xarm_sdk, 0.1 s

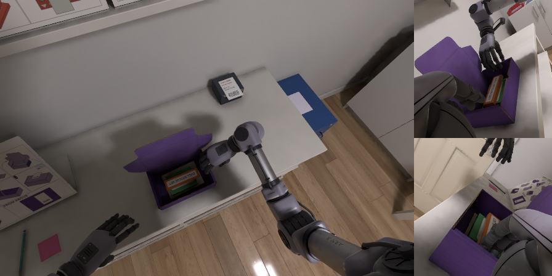R 413 -148 877, 0 21 -98, 2 98 21, 49, tips 15 15 124, 23 79 126, 5 79 125, -14 80 121, -35 80 109. L 300 221 970, 13 -23 -97, -49 83 -26, 96, tips 15 13 123, 26 -105 124, 5 -106 125, -16 -106 122, -39 -100 104. Base. Camera 215 -25 1662, 38 -18 -91, -42 -91 0
right.set_servo_cartesian([413.5, -148.0, 877.4, 167.7, 0.0, 179.0])
right.set_gripper_position(435)
right.move_thumb(15.1, 14.8, 124.2)
right.move_index(23.4, 78.8, 125.7)
right.move_middle(5.0, 79.0, 125.3)
right.move_ring(-13.7, 79.7, 121.2)
right.move_little(-34.9, 79.6, 109.2)
left.set_servo_cartesian([300.4, 221.1, 970.0, -164.9, -0.1, -149.7])
left.set_gripper_position(850)
left.move_thumb(15.5, 12.7, 122.9)
left.move_index(25.9, -105.4, 124.4)
left.move_middle(5.0, -106.3, 124.9)
left.move_ring(-16.1, -106.4, 121.6)
left.move_little(-39.2, -99.6, 104.5)
base.move(0.0, 0.0, 0.0)

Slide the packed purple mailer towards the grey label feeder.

right.set_servo_cartesian([413.1, -148.9, 877.4, 167.8, 0.0, 179.0])
right.set_gripper_position(433)
right.move_thumb(15.1, 14.3, 124.4)
right.move_index(23.5, 78.5, 125.7)
right.move_middle(5.0, 78.6, 125.2)
right.move_ring(-13.7, 79.3, 121.2)
right.move_little(-34.5, 79.5, 109.2)
left.set_servo_cartesian([300.0, 220.4, 969.8, -164.9, -0.2, -149.7])
left.move_thumb(15.4, 12.7, 123.0)
left.move_index(25.5, -105.7, 124.1)
left.move_middle(5.0, -105.8, 124.6)
left.move_ring(-15.7, -105.8, 121.7)
left.move_little(-39.8, -101.4, 103.5)
base.move(-0.7, -7.2, 0.0)
